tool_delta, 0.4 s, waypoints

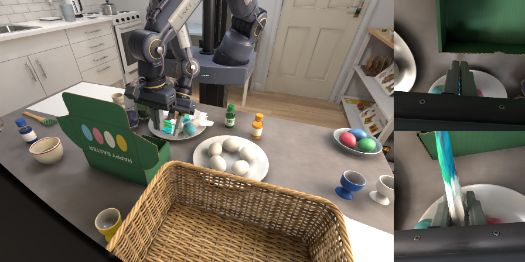R -91 417 568, -26 82 -51, -89 0 45, 21. L -117 340 495, -1 100 0, -90 0 44, 2. Base. Camera 454, 0 59 81, 100 1 0

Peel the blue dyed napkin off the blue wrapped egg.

R499500500500500500499 L503465450501509500501 B500500500
